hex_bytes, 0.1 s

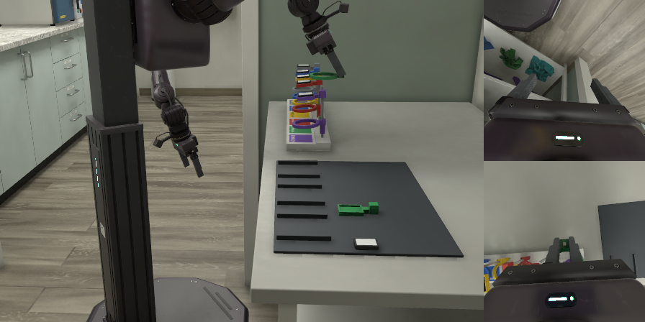R 264 274 1518, 50 86 -4, -8 0 -100, 17. L -179 667 1842, 26 96 14, -47 0 88, 110. Base. Camera 1305, 0 33 94, 100 1 0

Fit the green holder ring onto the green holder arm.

74473F7E8800800800FFF800800800800800800000800800800
